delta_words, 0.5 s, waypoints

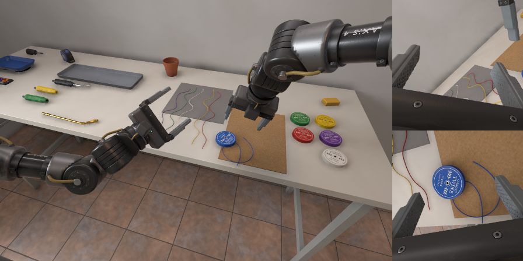R 146 412 482, -11 94 32, 94 20 -27, 95. L -55 348 467, 69 -15 71, 52 79 -33, 95. Camera 516, 0 69 73, 100 0 0

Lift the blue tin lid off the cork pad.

R left 33 down 49 away 11 tipaway 12 ccw 32 tipright 8 L right 2 down 26 away 5 tipnear 27 ccw 16 tipright 13
